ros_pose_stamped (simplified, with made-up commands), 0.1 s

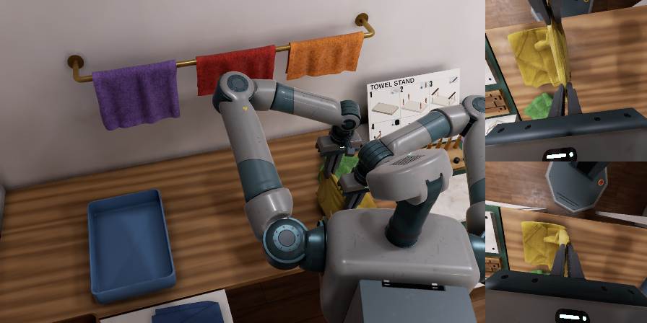R 355 34 989, 8 9 -99, -34 94 6, 7. L 496 87 989, 2 6 -100, -33 94 6, 7. Base. Camera -505 293 2099, 68 6 -73, 8 -100 0
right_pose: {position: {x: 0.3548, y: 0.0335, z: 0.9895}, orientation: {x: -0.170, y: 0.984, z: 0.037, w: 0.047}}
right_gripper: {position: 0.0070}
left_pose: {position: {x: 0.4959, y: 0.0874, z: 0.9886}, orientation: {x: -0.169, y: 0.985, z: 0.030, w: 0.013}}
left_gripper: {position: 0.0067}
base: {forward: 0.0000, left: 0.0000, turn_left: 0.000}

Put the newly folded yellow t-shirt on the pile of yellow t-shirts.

right_pose: {position: {x: 0.3615, y: 0.0134, z: 0.9777}, orientation: {x: -0.168, y: 0.983, z: 0.067, w: 0.042}}
right_gripper: {position: 0.0059}
left_pose: {position: {x: 0.5027, y: 0.0673, z: 0.9766}, orientation: {x: -0.168, y: 0.984, z: 0.061, w: 0.008}}
left_gripper: {position: 0.0059}
